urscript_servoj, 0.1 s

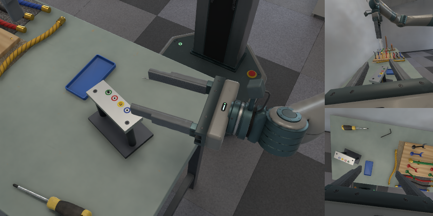R joints 105 27 -79 71 -83 110 -133, 695 -197 304, 0 0 -100, 0 -100 0, 128. L joints 43 43 -36 93 132 -53 -67, 662 125 192, 18 -98 -2, -98 -17 0, 77. Torso joints 623. Camera 932 340 689, -44 -29 -85, -52 86 -3
servoj([1.8286, 0.4704, -1.3868, 1.2459, -1.4421, 1.9249, -2.3220]) # right
rq_move(0) # right
servoj([0.7588, 0.7434, -0.6276, 1.6291, 2.2964, -0.9254, -1.1755]) # left
rq_move(102) # left
set_torso([0.623])

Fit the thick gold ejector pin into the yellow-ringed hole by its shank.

servoj([0.7588, 0.7456, -0.6235, 1.6276, 2.3009, -0.9310, -1.1762]) # left
